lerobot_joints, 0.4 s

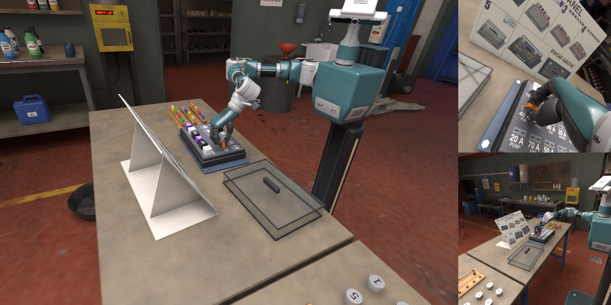R joints 88 36 -88 109 53 -82 79, 568 -40 74, 0 3 -100, 100 -7 0, 4, tips 15 35 124, 23 53 126, 6 55 125, -10 43 56, -22 42 51. Torso joints 632. Base. Camera 940 694 545, -41 -74 -53, -89 46 5
{"j1.pos": 87.9, "j2.pos": 36.3, "j3.pos": -88.1, "j4.pos": 108.9, "j5.pos": 52.8, "j6.pos": -81.7, "j7.pos": 79.2, "grip.pos": 4, "thumb_x.pos": 14.5, "thumb_y.pos": 35.1, "thumb_z.pos": 124.0, "index_x.pos": 23.5, "index_y.pos": 53.5, "index_z.pos": 125.8, "middle_x.pos": 5.9, "middle_y.pos": 55.0, "middle_z.pos": 125.0, "ring_x.pos": -10.1, "ring_y.pos": 43.4, "ring_z.pos": 55.7, "little_x.pos": -21.8, "little_y.pos": 41.8, "little_z.pos": 51.2, "t1.pos": 631.6, "forward.pos": 0.0, "left.pos": 0.0, "turn_left.pos": 0.0}

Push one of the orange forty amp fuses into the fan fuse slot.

{"j1.pos": 87.1, "j2.pos": 36.5, "j3.pos": -88.3, "j4.pos": 108.8, "j5.pos": 52.1, "j6.pos": -80.9, "j7.pos": 79.1, "grip.pos": 0, "thumb_x.pos": 16.4, "thumb_y.pos": 49.6, "thumb_z.pos": 118.7, "index_x.pos": 22.2, "index_y.pos": 45.0, "index_z.pos": 123.1, "middle_x.pos": 5.5, "middle_y.pos": 48.6, "middle_z.pos": 121.7, "ring_x.pos": -10.2, "ring_y.pos": 43.7, "ring_z.pos": 55.4, "little_x.pos": -21.1, "little_y.pos": 40.9, "little_z.pos": 52.1, "t1.pos": 631.5, "forward.pos": 0.1, "left.pos": 0.0, "turn_left.pos": 0.0}
